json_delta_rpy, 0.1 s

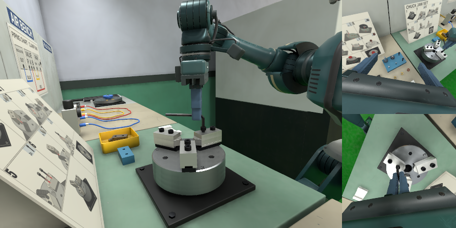R 484 -44 159, 1 -1 -100, 46 89 0, 5. L 393 318 318, 76 -25 -60, -40 -91 -13, 110. Base. Camera 624 343 263, -19 -95 -24, -98 21 -6

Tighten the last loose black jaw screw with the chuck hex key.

{"right": {"grip": 0.14}}
